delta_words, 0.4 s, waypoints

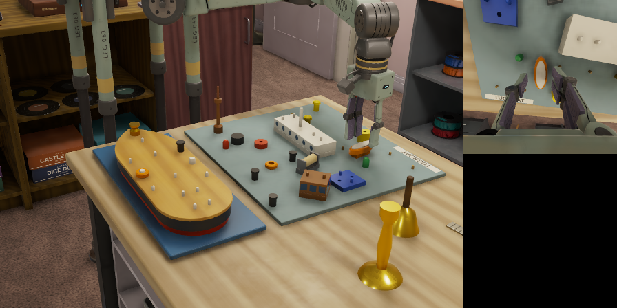R 284 527 1119, 0 100 0, -60 0 80, 45. Base. Camera 587, 0 46 89, 100 0 0

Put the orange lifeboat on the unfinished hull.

R down 26 away 1 tipaway 0 close 4 B500500500
